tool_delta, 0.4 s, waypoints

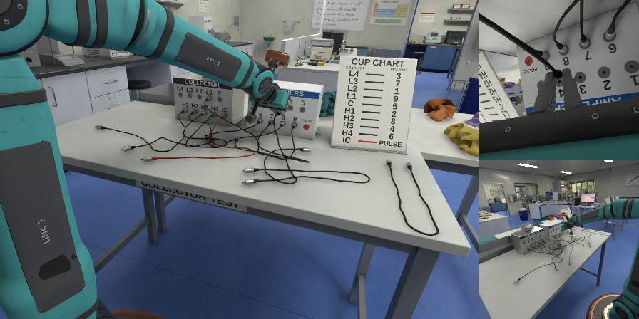R 139 256 918, 44 58 69, -84 1 54, 12. Camera 364, 1 43 90, 100 -3 0

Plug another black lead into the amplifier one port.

R494600493479500487488
